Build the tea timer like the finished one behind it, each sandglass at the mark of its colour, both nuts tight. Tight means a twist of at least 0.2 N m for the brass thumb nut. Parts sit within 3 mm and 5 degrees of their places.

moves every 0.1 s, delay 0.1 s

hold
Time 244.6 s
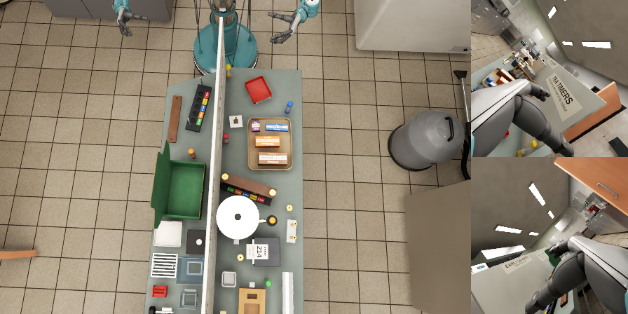C576 R385825488587484453450474417096t515488623i524605624m506606625e368803587 L536802469401488491492495600096t515512623i524395624m506394625e566817567

hold
Li501500500
Li502500500m501500500
Lm502500500
hold
hold
Li501500500
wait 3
Ri501500500
Ri502500500m501500500
Rm502500500
Rm502500500
hold
Ri501500500
hold
Ri501498501 Li500502501
R501498497501500501500t500505501i500491501m500494500 L498502498501500499500t500495501i500509501m500506500
R503495492503500502500t500511501i500486501m500488500 L496506496502500497500t500489501i500515501m500512500
R506490485505499504500t500511501i500488500m500488500 L493512491504500493500t500489501m500512500
R510486477508498507500t500513500i500490499m500488500 L490518485506500488500t500487500i500510499m500512500
R513484475511498509500t500512500i500489500m500488500 L489521482508500486500t500488500i500511500m500512500
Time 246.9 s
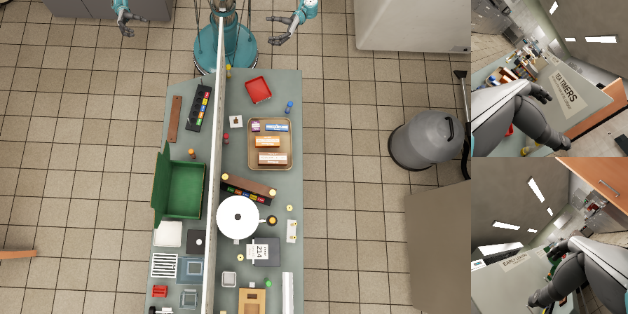C576 R387822483588490453452477415080t515499624i524591625m506595625e367801587 L534805466401496491491491599079t515501624i524409626m506405625e567817566

R515484477512499510500t500512500i500488500m500488500 L491522481508499485500t500488500i500512500m500512500
R515486483512500511500t500513500i500487500m500488500 L493522482507498485500t500487500i500511500m500512500
R515487487511501511500t500511500i500488500m500488500 L496520482506497484500t500490500i500505500m501506500
R514490491512501511500t500510500i500495500m500489500 L498519482506496484500t500497500i500503500m501505500
R514492495512501512500t500508500i500496500m500495500 L501517481505495484500t500497500m500504500
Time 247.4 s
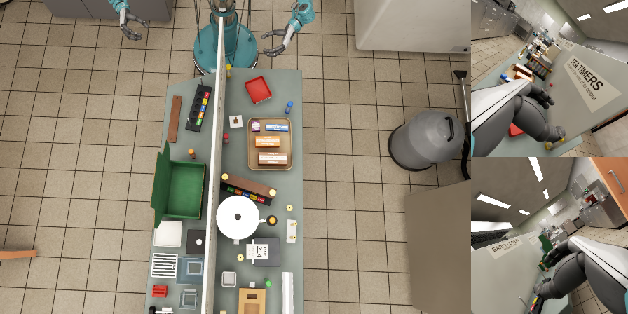C576 R395816473588516454456486411044t515516624i524574625m506577625e358791584 L530818456403524489485482597047t515484624i524423625m506421625e574814558

R512493500512502513500t500502500i500498500m500496500 L503515481504495485500i500502500m500502500
R511494503511503513500t500503500 L505513481503494485500t500489498i499506499m500506498
R509496507511503513500t500502499i500498499m500497499 L507512480502494484500t500498500i500501500m500501500
R507498511512504513500t501510498i499495499m500494498 L509510480501493484500t500501500i500499500
R504498515512504514500t500502500i500499500m500499500 L511507480500492484500
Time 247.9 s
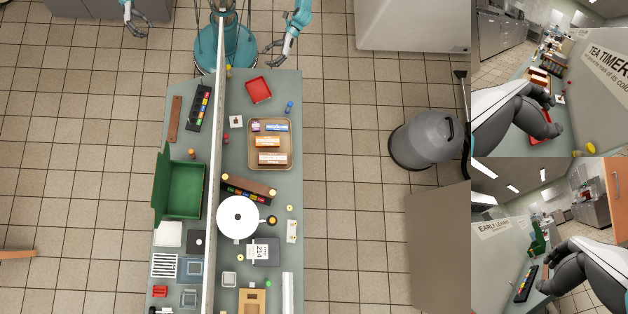C576 R400814475579545457454495411033t515523624i524570625m506571625e349776581 L533826446415550483471482594037t515479624i523427625m507426625e577812549

R502498519511505515500t500505499i500498500m500498500 L513504480499492485500
R499499523511505515500t499496501i500503501m500503501 L514501479498492485500
R497499525511506515500 L515498479497491485500
R496499523509505513500 L513497482497492487500
R496499517507503510500 L510497488498494491500
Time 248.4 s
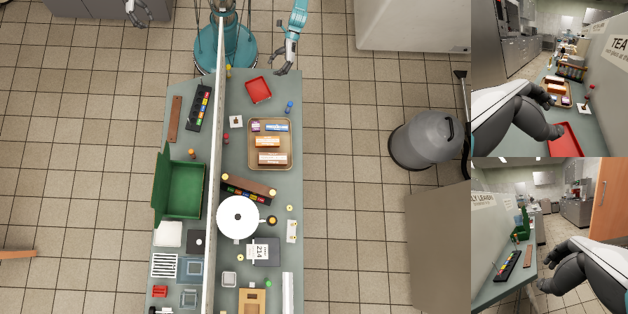C576 R400814486559571462446500416031t515524624i523570625m506570625e345761582 L541828435435569470454495589043t515482624i524425625m506425625e574812542

R497499510504502505500 L506498493499497495500
R499499504
hold
hold
B501501499
B504506492
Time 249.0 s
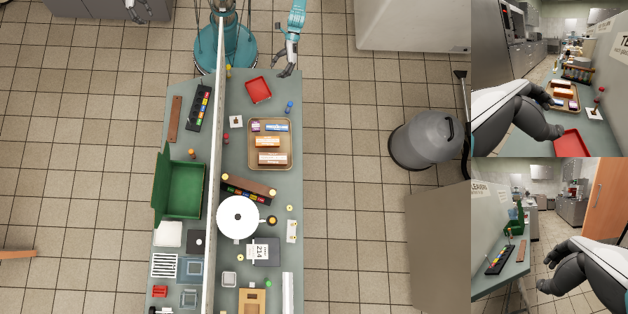C576 R398814490554576464444500417033t515523624i523571626m506571625e344756582 L543827432441573466450500587043t515482624i524425625m506425625e573812539

B510516479
R501500499500500501500 B517527464
B524537452
B529544443
B533549435
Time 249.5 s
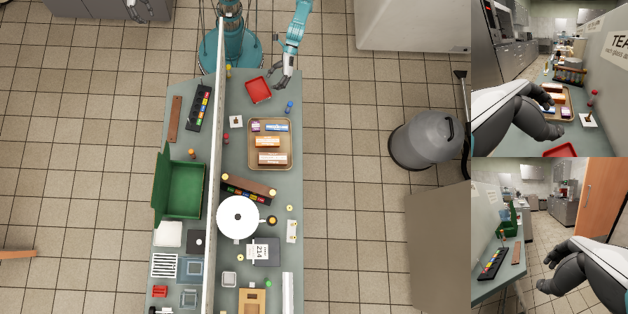C576 R400814490548577458435500424033t515523624i523571626m506571625e355756587 L536827415437573473461500592043t515482624i524425625m506425625e578812522

B536552431
B536552430
B535550433
B532547438
B527541445
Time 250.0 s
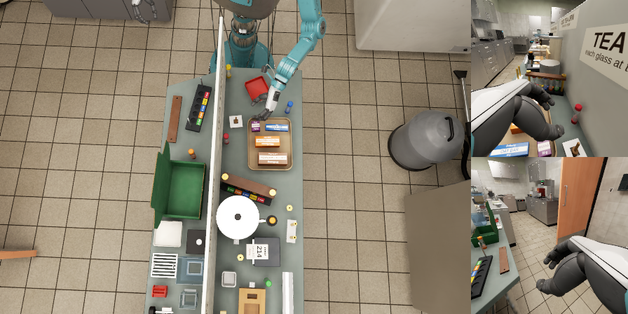C576 R403814488536577447417500444033t515523624i523571626m506571625e384756594 L516827381432573491486499599043t515482624i524425625m506425625e583812474

B522533456
B515523469
R499501501 B508513483
hold
L500498502
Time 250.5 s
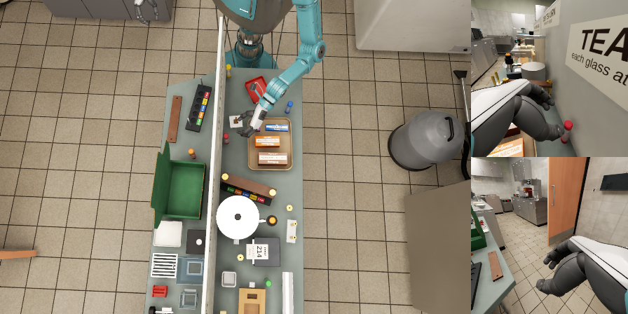C576 R404814487529577443411500454033t515523624i523571626m506571625e401756595 L502827367432573499498499600043t515482624i524425625m506425625e580812447

hold
hold
hold
hold
hold
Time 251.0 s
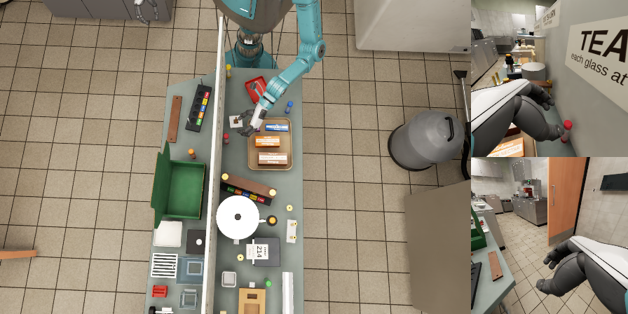C576 R404814487529577443411500454033t515523624i523571626m506571625e401756595 L503827367432573499498500600043t515482624i524425625m506425625e581812447

L497504499
L493510496
L487518493
L482524492
L481527491
L483527492
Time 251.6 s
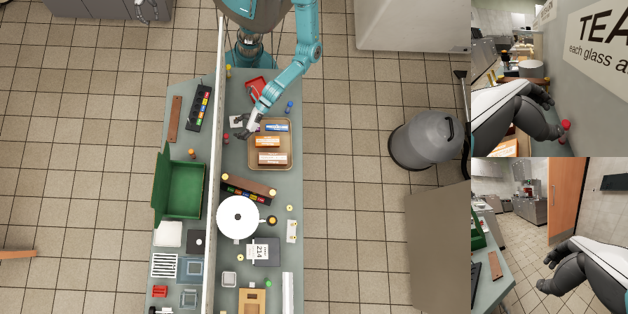C576 R404814487529577443411500454033t515523624i523571626m506571625e401756595 L498834365431573499498499600043t515482624i524425625m506425625e576813446

L488520494
L494511497
L498505500
hold
hold
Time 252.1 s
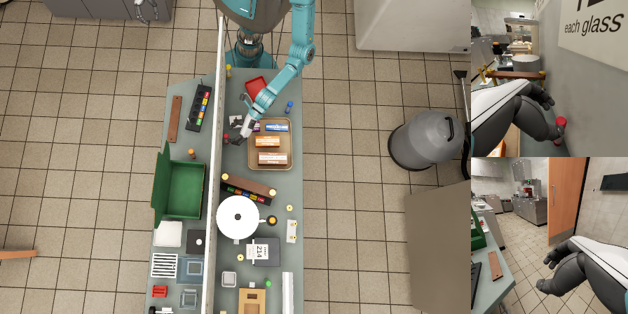C576 R404814487529577443411500454033t515523624i523571626m506571625e401756595 L493842362432573499498500600043t515482624i524425625m506425625e570813445

hold
L499504500
L498508500
L496513500
L494516500
L493517500
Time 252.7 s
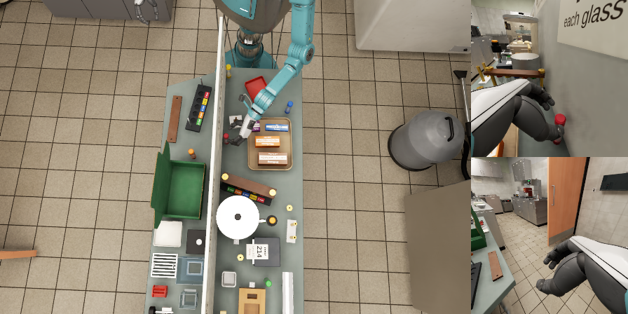C576 R404814487529577443411500454033t515523624i523571626m506571625e401756595 L492846363431573499498499600043t515482624i524425625m506425625e568814446

L493516499
L494513500
L496509500
L498504500
hold
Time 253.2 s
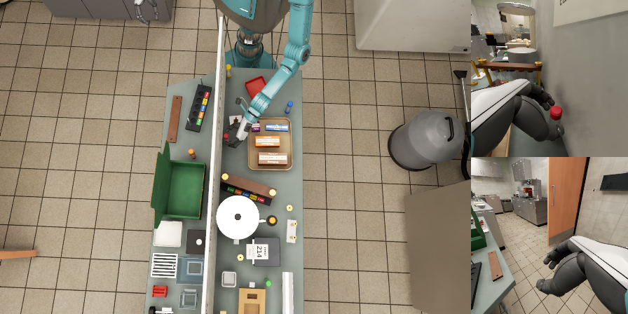C576 R404814487529577443411500454033t515523624i523571626m506571625e401756595 L488853362432573499498500600043t515482624i524425625m506425625e565814446

hold
L500500500t500498500i500502500m500503500
L500501500t500495500i500505500m500505500
Lm500505500
Lt500496500i500505500m500505500
Lt500496500i500505500m500505500
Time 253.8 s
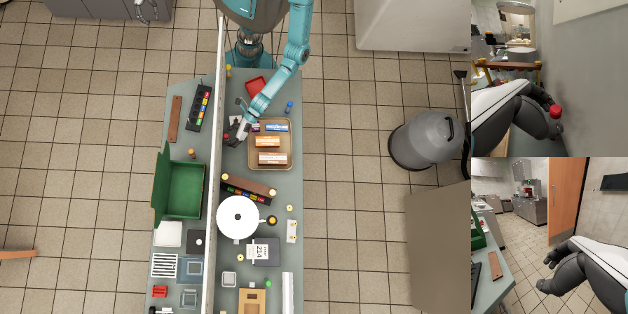C576 R404814487529577443411500454033t515523624i523571626m506571625e401756595 L488854362432573499498500600034t515478624i524429625m506429625e564814446

Lm500505500
Lt500496500i500505500m500505500
Lt500496500i500505500m500505500
Lt500496500i500505500m500505500
Lt500496500i500505500m500505500
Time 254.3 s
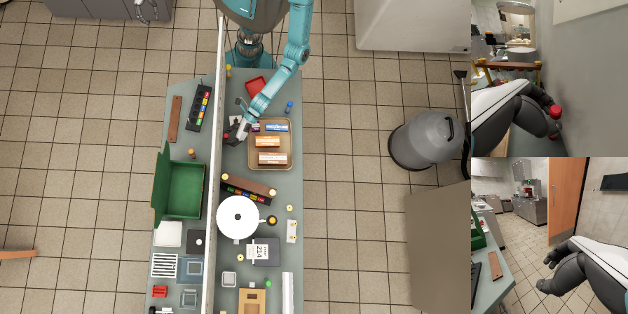C576 R404814487529577443411500454033t515523624i523571626m506571625e401756595 L488853362432573499498500600022t515473624i524436625m506437625e564814446

Lt500501500i500499500m500505500
Lt500498500i500501500m500501500
Lt500493499i499503499m500502499
Lt501487497i499506499m500503498
Lt500489498
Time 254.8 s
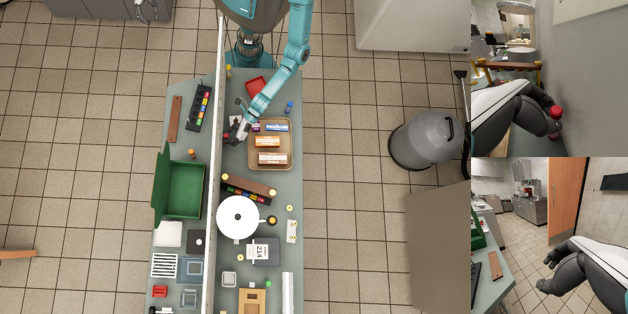C576 R404814487529577443411500454033t515523624i523571626m506571625e401756595 L488853362432573499498500600019t515473625i524437626m506439626e564814446

L500499500t500489497i499507498m500505498
L501497500
L502491500t501489497m499506498
L503484500
L504477501
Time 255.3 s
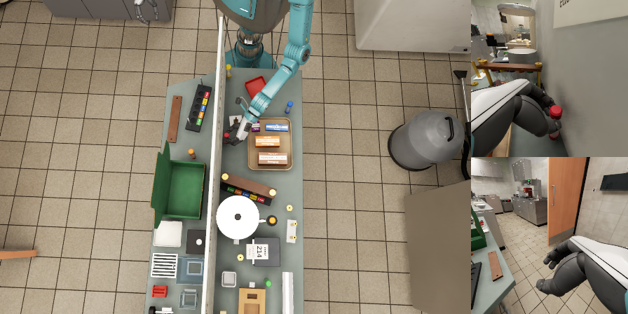C576 R404814487529577443411500454033t515523624i523571626m506571625e401756595 L489851362432573499498500600018t515472624i524438626m506440625e565814446

L507473503500501500500t502488497m500505498
L514473507500503500500
L522475512500506500500t502487497i499507498
L530480517500508500500
L538486522500510500500m500506498
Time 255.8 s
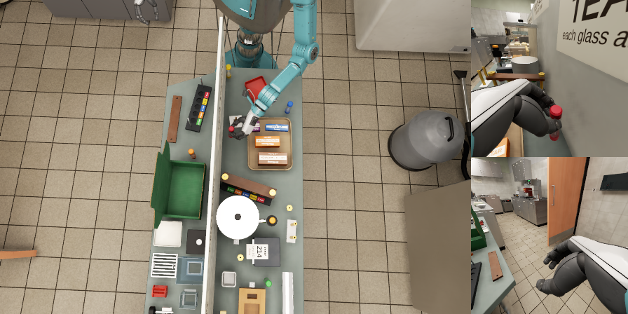C576 R404814487529577443411500454033t515523624i523571626m506571625e401756595 L496838366432573503504500600018t515472625i524438626m506440625e573813446

L541490527500511500500t501486496i499508498m500506497
L540490530500512500500
L535489534500512500500
L529488539500512500500
L519488543500511500500
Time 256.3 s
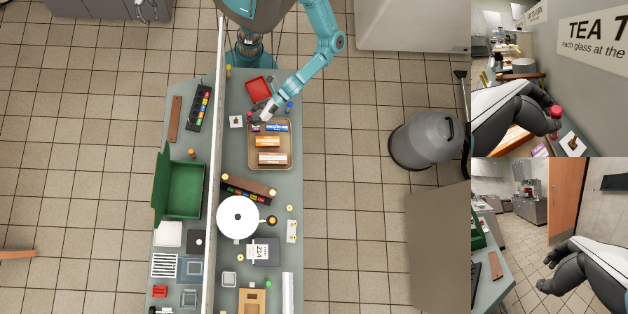C576 R404814487529577443411500454033t515523624i523571626m506571625e401756595 L516832382434573515523500597017t515471624i524438626m507440625e599805452

L509488546501511500500
L499489548501511500500
L490489548500512500500
L482490546500512501500
L477490545501511501500
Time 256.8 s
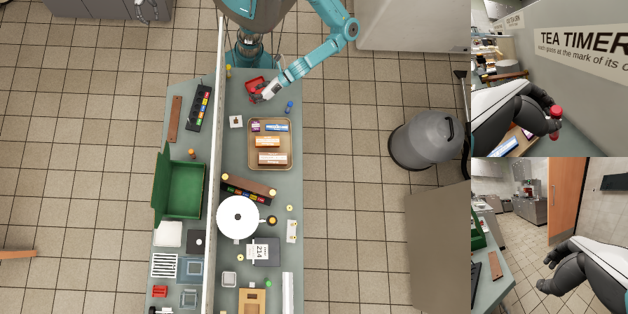C576 R404814487529577443411500454033t515523624i523571626m506571625e401756595 L517826407438574528542501591017t515471624i524438626m507440625e612798462

L476492541501510500500
L478493535500509500500
L482494527500507500500
L487496518500505500500
L493498509500503500500
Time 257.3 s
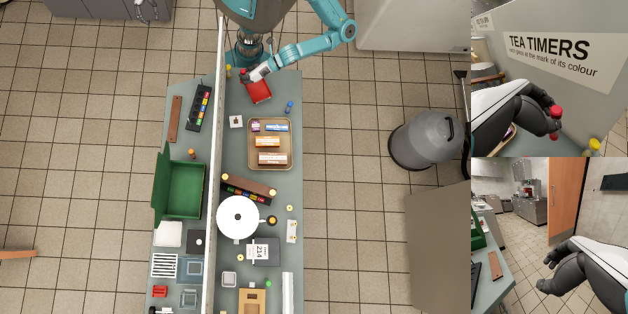C576 R404814487529577443411500454033t515523624i523571626m506571625e401756595 L506822426443573537555500583017t515471624i524438626m507440625e611800463

L497499503
hold
hold
B500499501
B500497505
B499492514
